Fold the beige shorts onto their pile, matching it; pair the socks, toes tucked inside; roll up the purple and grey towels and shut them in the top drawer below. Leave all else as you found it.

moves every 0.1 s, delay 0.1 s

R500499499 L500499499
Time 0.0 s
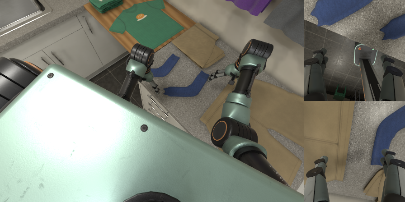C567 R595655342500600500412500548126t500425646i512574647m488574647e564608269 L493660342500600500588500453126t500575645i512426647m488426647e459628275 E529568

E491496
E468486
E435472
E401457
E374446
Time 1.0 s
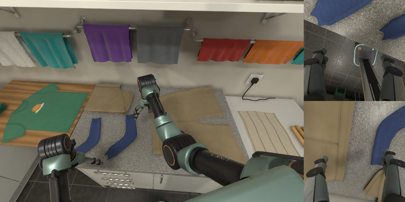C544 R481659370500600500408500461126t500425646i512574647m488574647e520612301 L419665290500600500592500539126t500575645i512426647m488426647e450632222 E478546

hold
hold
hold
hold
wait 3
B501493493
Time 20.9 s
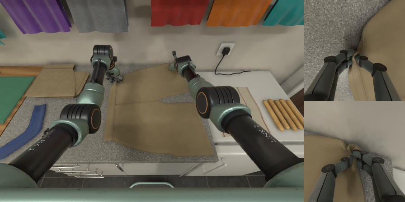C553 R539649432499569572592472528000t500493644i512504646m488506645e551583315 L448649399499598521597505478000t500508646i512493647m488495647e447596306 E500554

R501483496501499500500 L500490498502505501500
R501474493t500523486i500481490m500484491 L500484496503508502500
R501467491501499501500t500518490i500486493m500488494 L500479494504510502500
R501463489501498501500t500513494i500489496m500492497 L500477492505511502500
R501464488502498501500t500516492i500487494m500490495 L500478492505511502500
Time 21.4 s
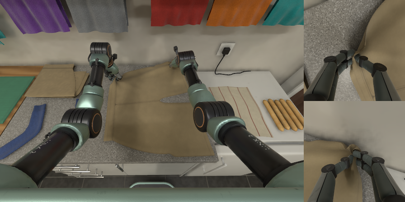C553 R539636429497569573591473530000t500492645i512504646m488506645e550596307 L448641397500596527593510464000t500508646i512493647m488495647e447601303 E500554

R502467486502495498500t500519490i500485493m500487494 L501480491504513503500
R502469485501491493500t500522487i500482490m500485492 L501480490504515504500
R503470482501488490500t500525485i500480489m500483491 L501482488504517504500
R502471479502487488500t500527483i500478488m500481490 L501481487504518504500
R503473476502487488500t500528482i500477487m500480489 L501483484503518505500
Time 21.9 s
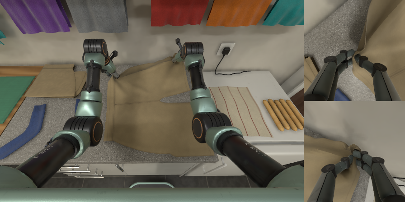C553 R540621420493567574581461543000t500492645i512504646m488505645e550603300 L448631392503594534579519441000t500508645i512493647m488495647e447606298 E500554

R502474475501487488500 L501483483504517505500
R503476474501486488500 L502485483504518505500
R503477473501486488500 L502486482503518506500
R503480472501487488500 L502487481503517506500
R503481470500487488500 L502487480503517506500
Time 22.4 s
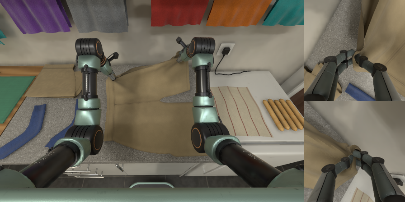C553 R542609407490567573558444559000t500492645i512504646m488505645e550609295 L449624383505592538554530421000t500508645i512493647m488495647e447611293 E500554

R503482469500487488500 L501488480502516505500
R503483469500487489500 L501490480502516505500t500469480
R502488473500490491500 L501492483502513504500
R502492481500493493500 L501495488502509503500
R501496490t500526483i500478488m500482490 L501497494
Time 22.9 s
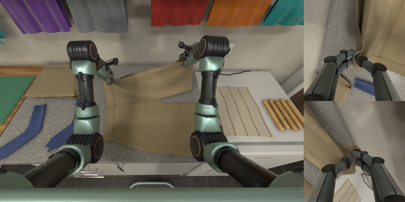C553 R543602394488569572535435568000t500493645i512504646m488505645e549613291 L450619375507591541531537412000t500508645i512493647m488495647e447615288 E500554

Rt500521488i500483491m500486493 L501499497500502501500
R501499499500500500500t500515492i500487494m500491496
Rt500513494i500489495m500493497 L500499499
hold
hold
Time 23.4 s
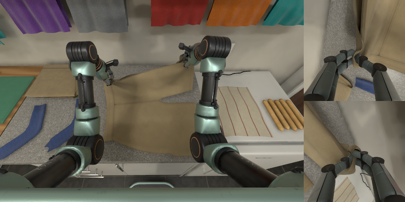C553 R543602393488569571534435568000t500492645i512504646m488505645e549613290 L450619375507591541529537412000t500508645i512493647m488495647e448615288 E500554

R500498499
hold
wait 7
R500500499e501497498 L500499499e499496499
Re501494496 Le499493497
Re501493494 Le499491495
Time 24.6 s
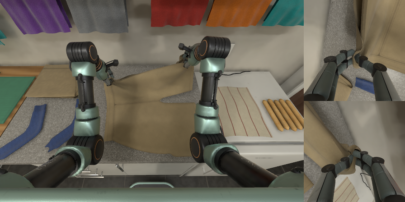C553 R543604393488569571534435568000t500492645i512504646m488505645e549614289 L450622375507591541529537412000t500508645i512493647m488495647e448616287 E500554

Re501492494 L500500498e499491494
Re502490493 Le499489494
Re502488492 Le499487493
Re502487491 Le499485492
Re502486490 Le499484492
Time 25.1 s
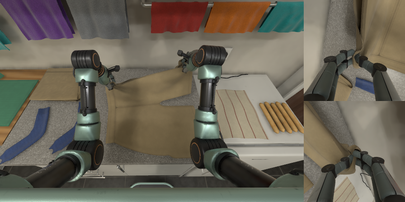C553 R543612393488569571534435568000t500492645i512504646m488505645e550616285 L450630375507591541529537412000t500508645i512493647m488495647e447618283 E500554

R500499498e502485491 Le499483492
Re502484491 Le499483492
Re502483491 Le499482492
Re502483492 Le499482493
Re502484493 Le499483494
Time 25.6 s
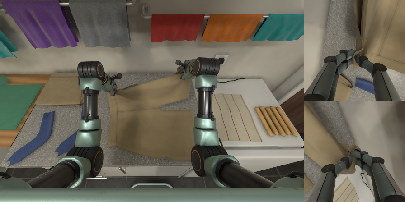C553 R543625393488569571534435568000t500492645i512504646m488505645e550621280 L450642375507591541529537412000t500508645i512493647m488495647e447622278 E500554

Re502484493 Le499483494
Re503483494 Le499482495
Re503483494 L500498499e499482496
Re502486496 Le499485497
R501497499e502488497 Le499488498
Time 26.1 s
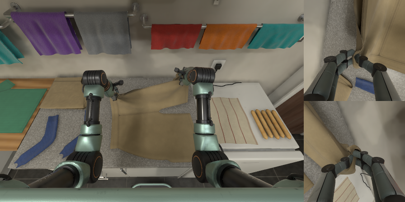C553 R543634393488569571534435568000t500492645i512504646m488505645e551622276 L450651375507591541529537412000t500508645i512493647m488495647e447623275 E500554

Re502491498 Le499490499
hold
Re501496500 Le500495501
hold
hold
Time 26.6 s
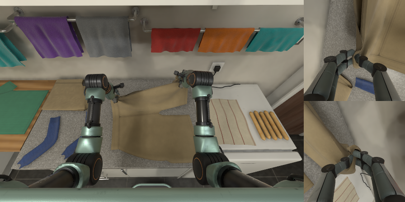C553 R543637393488569571534435568000t500492645i512504646m488505645e551622275 L450655375507591541529537412000t500508645i512493647m488495647e447623274 E500554

hold
hold
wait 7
R500497492499497497500 L500497494499503501500
R501495484498494494500 L501496489499507503500
R502493475496491491500 L501495483498511505500
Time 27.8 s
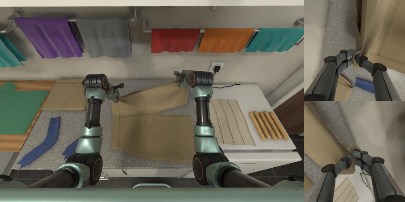C553 R543636391488570571530435570000t500492645i512504646m488505645e551623274 L450654373507591540526537411000t500508645i512493647m488495647e447623273 E500554

R504492469495488488500 L502494479497514506500
R504493467494487487500t500515493m500491496 L503494478497515507500
R503495470495488488500t500518491i500486493m500489495 L503496479497515507500
R502497481496493492500t500521488i500483491m500486493 L502497480497515507500
Rt500523486i500481490m500484492 L501498481498514506500
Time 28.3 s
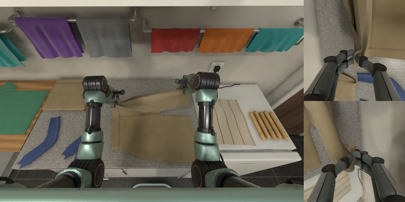C553 R545634377489577562503437578000t500492645i512504646m488505645e549624269 L452652364506594534499534406000t500508645i512493647m488495647e450625269 E500554

Rt500522487i500482490m500485492 L501499487498509504500
R500499499500500500500t500523486i500481490m500484492 L500499495499504502500
Rt500526484i500479488m500482490
Rt500528482i500477487m500480489 L500499499
hold
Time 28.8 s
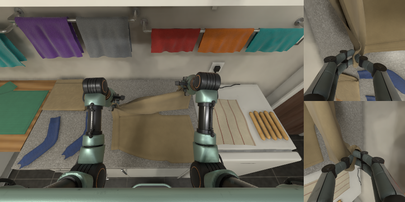C553 R545634376490578561501438579000t500493645i512504646m488505645e549624269 L452652359505595531487531406000t500508645i512493647m488495647e451626267 E500554

hold
hold
hold
hold
hold
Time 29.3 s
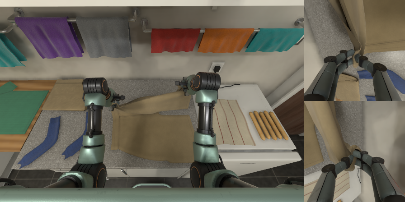C553 R545634376490578561502438579000t500493645i512504646m488505645e549624269 L452652360505595531487531406000t500508645i512493647m488495647e451626267 E500554

R501498499
hold
hold
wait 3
R501499491500496498500 L500499496500502501500
R502499482499492496500 L500499493500505502500
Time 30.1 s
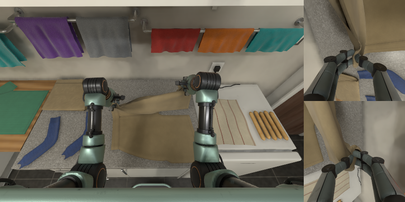C553 R545634376490578561501438579000t500493645i512504646m488505645e549625269 L452652359505595531487531406000t500508645i512493647m488495647e451626267 E500554

R504499472498488494500 L501499489500507502500
R504499466497484493500 L501500486500509503500
R504499463496483493500 L501500484500511503500
R505500464496483492500 L501501483500512504500
R505502464497483491500 L501502481500514504500
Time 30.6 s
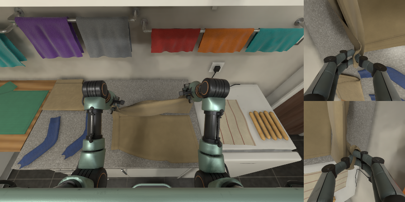C553 R547634361484582555475443579000t500493645i512504646m488505645e553628260 L453652354506595530472531409000t500508645i512493647m488495647e452627262 E500554

R504505465498484490500 L501503480500516504500
R504507465498484490500 L501504478500517504500
R504509465497484491500 L501505477499517505500
R505511465497483490500 L501507477499518505500
R505511467497484490500 L501507479499518504500
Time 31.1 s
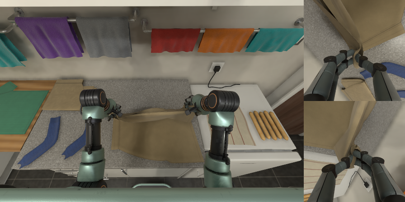C553 R549638343483587547446452569000t500493645i512504646m488505645e555630247 L454655343508596528445527421000t500507645i512492648m488495647e454629253 E500554

R504514467497483490500 L500509479499518504500
R504516468497483491500 L500510480499518504500
R504517469497483491500 L500511481499519504500
R505518471496483491500 L500511482499519504500
R504519474496482491500 L499512484499518504500
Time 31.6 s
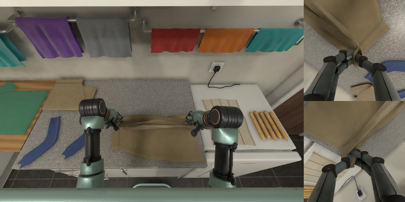C553 R550647327485591538421466551000t500493644i512504646m488505645e555629234 L456660333511597523421522443000t500507645i512491648m488495647e454629244 E500554

R504521476496482491500 L499513485499518504500
R504522477496482492500 L498513487499519505500
R504523478496482492500 L498514487499519505500
R505518483497486493500 L498511490500514504500
R504513488497490495500 L497509493500510503500
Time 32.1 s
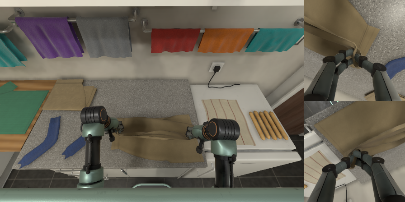C553 R551658316487595528405479525000t500494644i512505647m488505645e555628224 L457667326512598517406517470000t500507645i512490648m488495647e455629239 E500554

R504507493i500476486 L496504496500506502500
R504503496499498498500 Li500530484
R504500498500499498500
hold
hold
